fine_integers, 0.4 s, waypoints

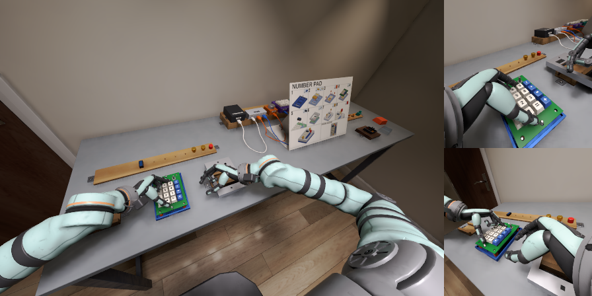R 405 -118 72, -14 81 -57, 99 17 0, 18, tips 13 18 105, 13 61 106, 5 37 62. L 449 -3 40, -12 -60 -79, -98 19 0, 52, tips 14 6 104, 13 -80 106, 6 -38 52. Base. Camera 176 -37 489, 62 -34 -71, -40 -91 8
40532,-11789,7220,-14799,-17531,-7702,1783,1276,1831,10489,1286,6065,10551,544,3683,6181,44921,-336,4032,16343,-19883,5645,5196,1352,553,10414,1257,-8005,10635,569,-3800,5247,0,0,0

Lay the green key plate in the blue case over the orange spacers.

40520,-11787,7227,-14804,-17538,-7697,1817,1254,1809,10489,1303,6033,10554,543,3684,6193,44938,-327,3533,16357,-19889,5647,3648,1494,-1534,10607,1278,-6897,10741,571,-3803,5237,9,-7,0
